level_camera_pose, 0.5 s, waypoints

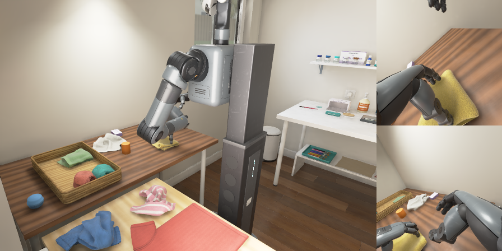R -81 452 1501, -34 63 -69, -90 0 44, 50, tips 17 14 124, 27 80 125, 6 81 125, -16 81 121. L -127 600 1326, 0 100 0, 67 0 -74, 86, tips 16 5 123, 28 -97 125, 6 -98 124, -17 -98 121. Base. Camera 1378, 1 36 93, 100 -2 0
R480613625466563431410500544050t500500500i500500500m500500500r500500500 L468650581500600500567500426086t500500500i500500500m500500500r500500500 B500500500

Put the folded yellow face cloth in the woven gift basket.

Ri500501500m500501500r500501500 L468652582500600500567500426086
